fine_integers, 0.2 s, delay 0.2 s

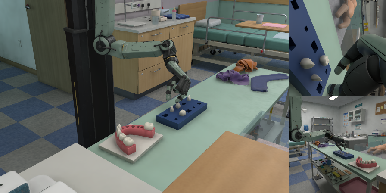R 498 -2 95, 10 -67 -74, 99 9 6, 13, tips 19 34 149, 21 79 150, 8 53 89, -13 49 79. Camera 1185 -882 605, -64 65 -41, 71 70 0
49801,-181,9497,17075,18189,-5947,1333,1932,3351,14861,2055,7906,14995,831,5280,8937,-1321,4872,7940

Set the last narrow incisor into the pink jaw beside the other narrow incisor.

49766,-166,8542,17101,18259,-5968,1355,1954,3271,14858,2047,7893,14990,828,5286,8954,-1323,4869,7890
